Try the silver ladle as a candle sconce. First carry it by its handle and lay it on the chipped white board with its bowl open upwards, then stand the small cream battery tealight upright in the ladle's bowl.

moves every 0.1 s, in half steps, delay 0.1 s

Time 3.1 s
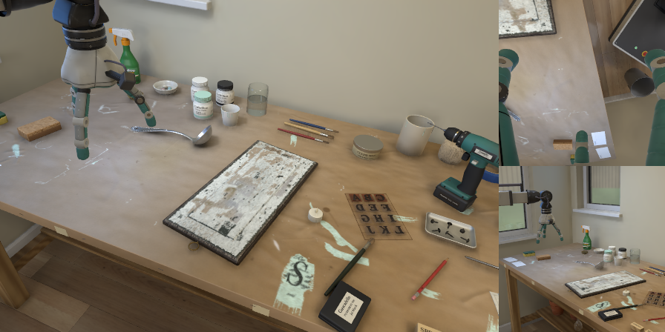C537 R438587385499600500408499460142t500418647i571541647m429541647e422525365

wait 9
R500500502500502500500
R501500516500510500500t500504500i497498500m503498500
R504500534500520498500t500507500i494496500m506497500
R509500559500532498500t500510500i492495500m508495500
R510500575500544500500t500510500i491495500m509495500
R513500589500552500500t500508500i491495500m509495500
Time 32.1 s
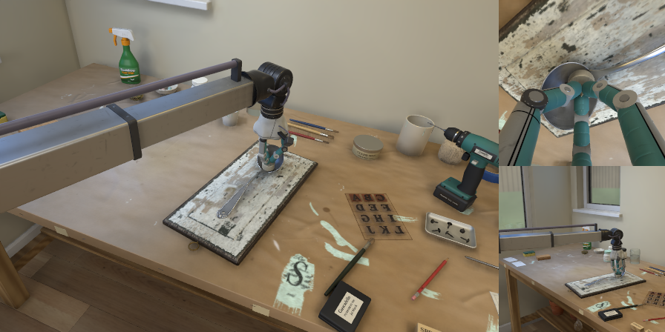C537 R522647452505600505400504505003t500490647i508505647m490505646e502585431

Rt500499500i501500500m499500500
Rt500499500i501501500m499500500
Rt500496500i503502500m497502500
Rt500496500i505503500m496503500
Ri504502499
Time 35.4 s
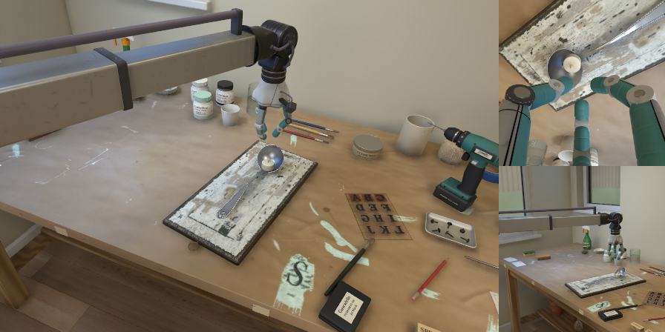C537 R516622446500600500400500505031t500476647i520511646m480512647e499560427

R456500457t500491500i509505500m492505500
R468502468
R477500479
R489500489
Rm499500500
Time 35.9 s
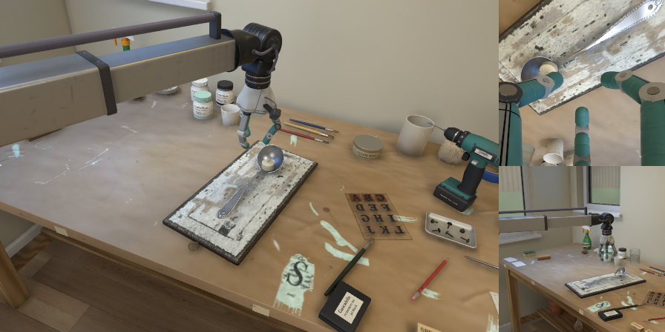C537 R508622438500600500400500505049t500467647i529516646m472516647e491560420

hold
hold
hold
hold
hold
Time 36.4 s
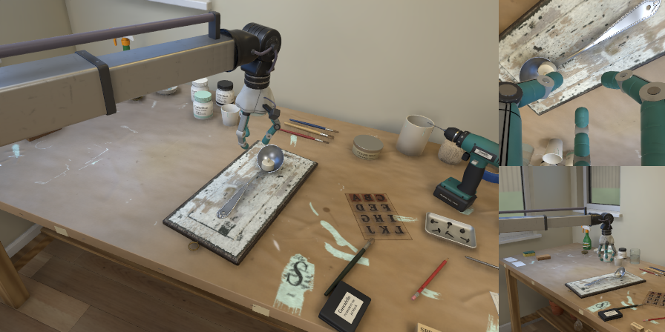C537 R508622438500600500400500505050t500467647i529516646m471516647e491560420

hold
hold
hold
hold
hold
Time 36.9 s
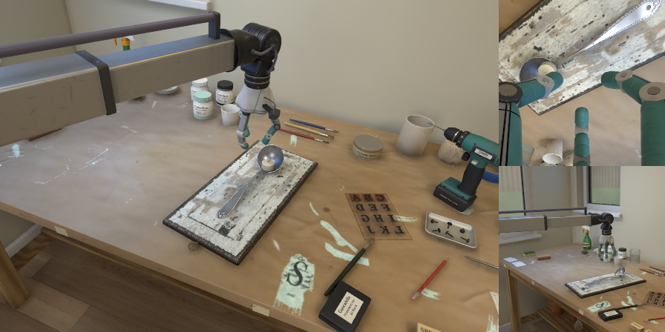C537 R508622438500600500400500505050t500467647i529516646m471516647e491560420

done
